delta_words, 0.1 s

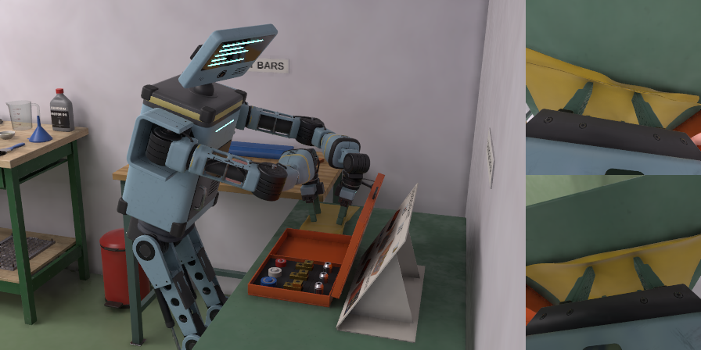R 189 841 2077, 20 98 -6, 27 0 96, 70. L 279 841 2052, -20 98 5, -28 -1 -96, 70. Base. Camera 1739, 0 32 95, 100 0 0

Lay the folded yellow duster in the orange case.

R down 2 L down 2 B500500500
